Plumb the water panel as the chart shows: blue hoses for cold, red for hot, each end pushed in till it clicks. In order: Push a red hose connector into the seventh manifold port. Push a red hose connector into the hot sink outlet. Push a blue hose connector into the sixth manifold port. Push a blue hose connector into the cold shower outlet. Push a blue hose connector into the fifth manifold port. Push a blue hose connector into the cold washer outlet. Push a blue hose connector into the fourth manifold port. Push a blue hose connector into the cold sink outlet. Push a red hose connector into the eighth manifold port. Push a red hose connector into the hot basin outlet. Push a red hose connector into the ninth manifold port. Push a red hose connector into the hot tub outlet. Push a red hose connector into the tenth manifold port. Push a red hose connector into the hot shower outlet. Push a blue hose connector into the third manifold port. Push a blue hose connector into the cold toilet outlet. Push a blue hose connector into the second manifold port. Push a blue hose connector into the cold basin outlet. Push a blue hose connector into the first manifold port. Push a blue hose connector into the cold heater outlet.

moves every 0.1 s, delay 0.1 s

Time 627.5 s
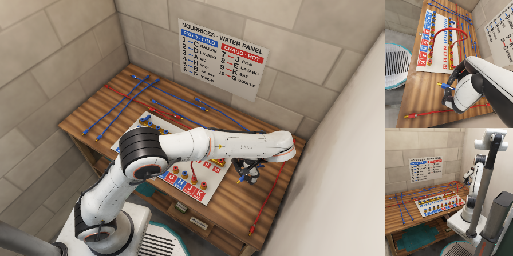C554 R548728359515596475456529585001t525550655i526581657m509564589r485562579l468560572e465622319

R487467549515512483500t503523487i504479487
R479472551516508487500
R474478550517503491500i504479487
R470481551518501493500
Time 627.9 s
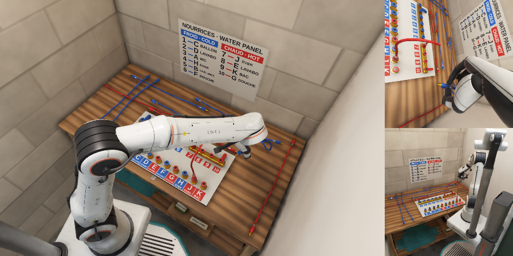C554 R544714381534594491480517597001t525550655i528581657m509564589r485562579l468560572e445613316

R467483550518499495500
R463486548517498496500
R460489545517498497500
R456493542516498498500
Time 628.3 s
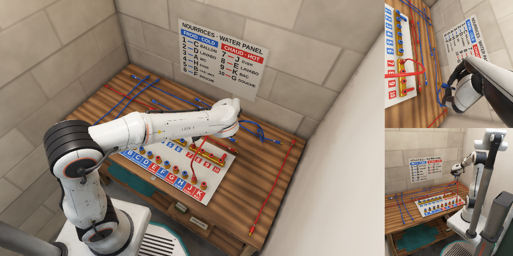C554 R531706404541590513482494598001t525550655i526581657m509564589r485562579l468560572e434610313

R452498538514498500500
R448503534512498501500
R445507530511497501500
R443512526509496501500
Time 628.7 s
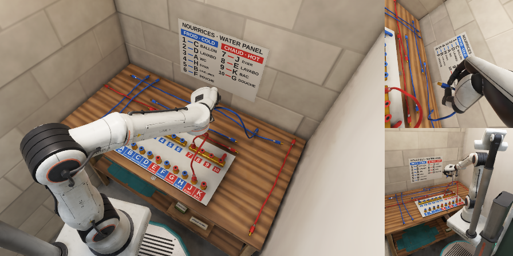C554 R510704421541585532480475595001t525550655i526581657m509564589r485562579l468560572e426609309

R441516522508496502500
R442519519507496502500
R443521517506496501500
R446523516505495500500
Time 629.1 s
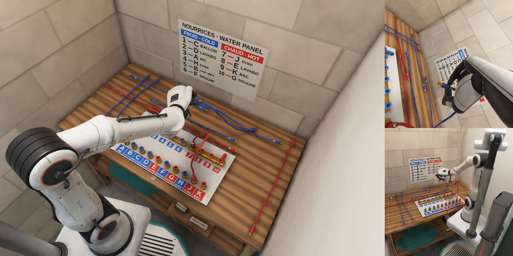C554 R485710432538582542477464590001t525550655i526581657m509564589r485562579l468560572e422609307

R450522515504495498500
R456521515504496496500
R467517515504498494500
R477518514504500492500
